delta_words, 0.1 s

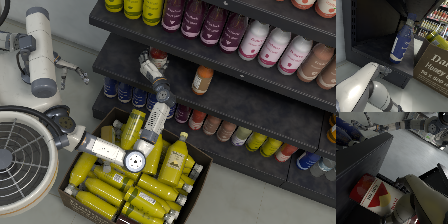R 119 1310 941, 33 19 92, -94 1 34, 68, tips 16 1 125, 21 84 125, 4 84 125, -12 84 122, -27 85 109. L -245 1702 1030, 28 58 -76, -95 4 -32, 96, tips 15 12 123, 21 -106 124, 4 -106 125, -13 -107 122, -28 -104 102. Camera 1838, 11 88 47, 99 -13 0

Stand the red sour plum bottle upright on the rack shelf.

R right 3 down 8 away 6 tipaway 0 close 15t495546493i499474496m499486497r500492499l499497501 L right 0
